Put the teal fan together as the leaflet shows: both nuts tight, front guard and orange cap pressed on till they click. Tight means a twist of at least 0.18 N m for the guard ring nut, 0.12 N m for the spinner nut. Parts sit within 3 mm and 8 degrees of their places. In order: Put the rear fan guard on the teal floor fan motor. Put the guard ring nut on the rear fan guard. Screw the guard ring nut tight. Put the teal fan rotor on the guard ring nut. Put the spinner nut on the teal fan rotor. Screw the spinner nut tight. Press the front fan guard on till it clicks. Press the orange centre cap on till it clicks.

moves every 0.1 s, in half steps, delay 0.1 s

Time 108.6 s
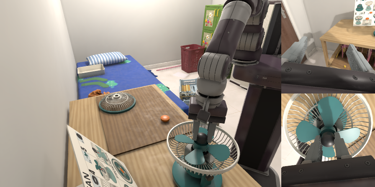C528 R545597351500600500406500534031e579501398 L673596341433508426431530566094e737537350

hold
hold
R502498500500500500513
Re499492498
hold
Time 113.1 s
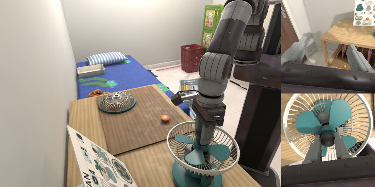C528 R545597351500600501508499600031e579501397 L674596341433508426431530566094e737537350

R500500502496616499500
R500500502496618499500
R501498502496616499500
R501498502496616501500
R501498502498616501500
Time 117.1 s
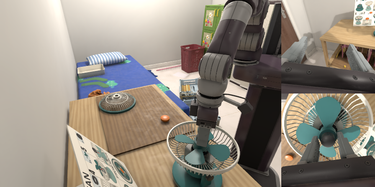C528 R545598351500600500477500403044e579501398 L674596341433508426431530566094e737537350

R500498502502384500500
R501498502502386500500
R501498504502384500500
R500498502502384500500
R500498502502386500500
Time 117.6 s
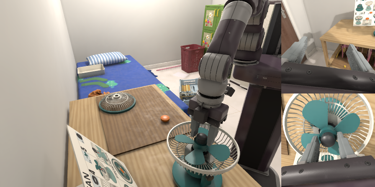C528 R545598351500600500583500444044e579501398 L674596341433508426431530566094e737537350

R500498502502384500500
R501498502502384500500
R501498502502384500500
R500498502502384500500
R500498502502384500500
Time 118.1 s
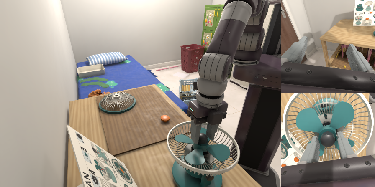C528 R545598351500600500588500548044e579501398 L674596341433508426431530566094e737537350

R500500502502384500500
R501500502501384502500
R501498502500384502500
R501498502502384500500
R500498502502386500500
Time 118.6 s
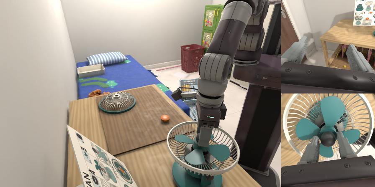C528 R545598351500600500497500600044e579501398 L674596341433508426431530566094e737537350

R500498502502386500500
R499498504500414500500
R500498502500462500500
R500498502500492500500
hold
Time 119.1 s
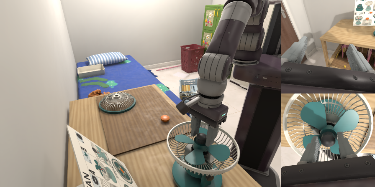C528 R545598351500600500441500580044e579501398 L674596341433508426431530566094e737537350

R501498502500500500460
R501498502500500500460
R501500502498502500469
hold
R501500502500500500500
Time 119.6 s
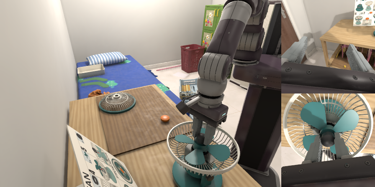C528 R545598351500600500441500581031e579501398 L674596341433508426431530566094e737537350

R501500502500530500500
R501500502498576500500
R501502502498606500500
R501504502498614500500
R501504502497614497500
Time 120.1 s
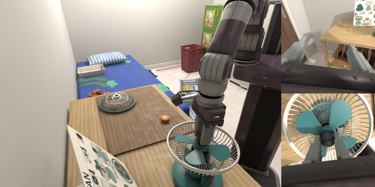C528 R545598351499600500496500600031e580501398 L674596341433508426431530566094e737537350

R501504502497614497500
R500504502498616500500
R500504502498616500500
R501504502496616499500
R501504502496616499500
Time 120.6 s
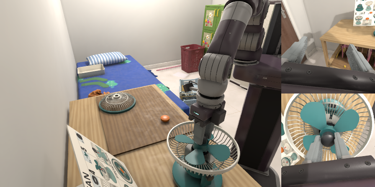C528 R545598351500600500592500540031e579501398 L674596341433508426431530566094e736537350

R501504502496614499500
R501504504498614500500
R501504504498614500500
R501504502498614500500
R501504502498616500500
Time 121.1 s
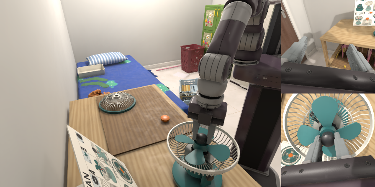C528 R545598351499600500578501437031e579501398 L674596341433508426431530566094e737537350

R501504502497616497500
R501504502496616499500
R501504502498616500500
R501504502497616497500
R501504502496614499500
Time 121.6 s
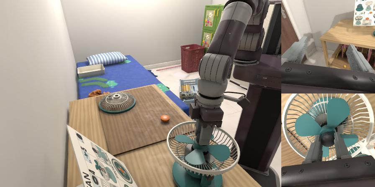C528 R545598351499600501491501400031e579502398 L674596341433508426431530566094e736537350

R501504502496594499500
R501502502496558499500
R501502502496536499500
R501502502498532500500
R501502502498530500500
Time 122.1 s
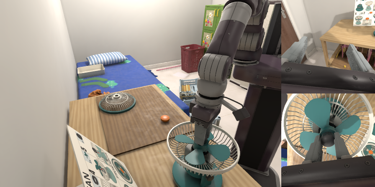C528 R545598351500600501430500429031e579502397 L674596341433508426431530566094e737537350

R501502502498530500500
R501502502498530501500
R501502502498530501500
R501502502498530500500
R501502502498530500500
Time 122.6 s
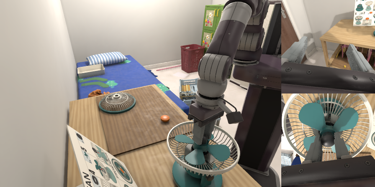C528 R545598351500600501413500451031e579502397 L674596341433508426431530566094e737537350

R501502502498526501500
R501502502498518501500
R501502502498512500500
R501502502498512500500
R501502502498512501500
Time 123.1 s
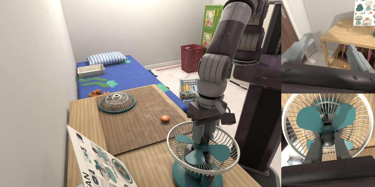C528 R545598351500600500406500466031e579502398 L674596341433508426431530566094e737537350

R501502502498510500500
R501502502498508500500
hold
hold
R500498502500500500500
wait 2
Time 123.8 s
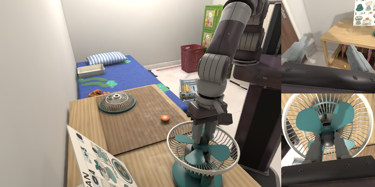C528 R545598351500600500404500472031e579502398 L674596341433508426431530566094e737537350

hold
R500498502500500500513
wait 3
R501496502
R501478502
R498458508498502500516
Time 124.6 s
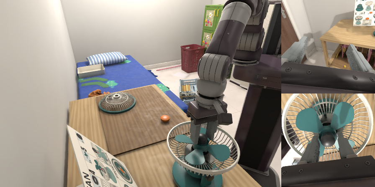C528 R545598351500600500404500472044e579502398 L674596341433508426431530566094e737536350

R477456527492508498500
R455466551489516495500
R437482565485522494500
R429496574483526494500
R431504576481526493500
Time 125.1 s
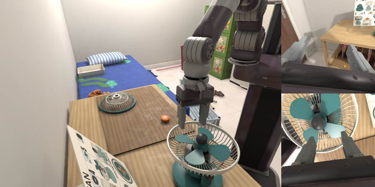C528 R536589360502600492402501483060e576495407 L674596341433508426431530566094e737537350

R433504577481526495500
R432504579482528500500
R434506579484528500500
R436506581483528502500
R435506583483528504500
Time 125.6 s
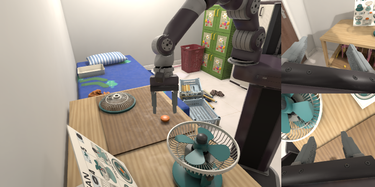C528 R517591380501596473400504508060e566494423 L674596341433508426431530566094e737536350

R437508584483528504500
R441508587483530504500
R442510587484530507500
R444510590486530509500
R446512590486530509500
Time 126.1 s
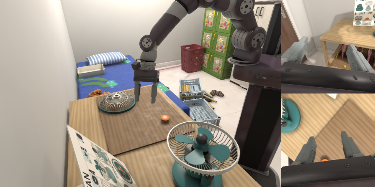C528 R500593403489590459406504535060e560497438 L673596341433508426431530566094e736536350

R447512592486532509500
R451512593487532511500
R453514596489532512500
R455514596489532512500
R457516597489534512500
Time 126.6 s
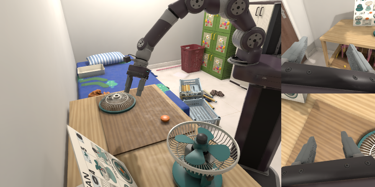C528 R485597428468583454420503560060e556503453 L673595341433508426431530566094e736536350

R460518600491534512500
R463518598493534513500
R466520599493534513500
R468522601495534513500
R472524602495536513500
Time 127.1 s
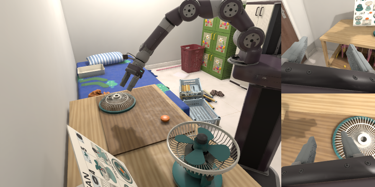C528 R473603458444573462445502584060e555515469 L673595341433508426431530566094e736536350

R475526599497536514500
R482522578498528510500
R488514553498520508500
R494506527
R498500508501504502500
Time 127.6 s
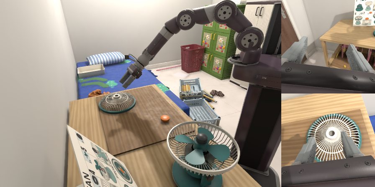C528 R467609479430567475468501595060e556523476 L673595341433508426431530566094e736536350

hold
R501496496
R501500496
R483514492
R464530485
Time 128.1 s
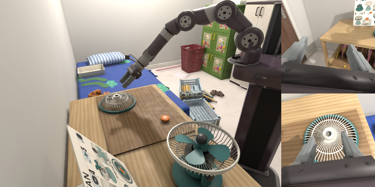C528 R467610479429566477469500595060e555525475 L673595341433508426431530566094e736536350

R454544479500500498500
R452552476
R465550483
R483542492
R496524499
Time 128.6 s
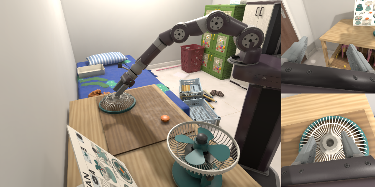C528 R456623475430568476468500595060e548540473 L673595341433508426431530566094e736536350

R500508500
hold
hold
hold
R502496499500500500460
R502496499500500500460
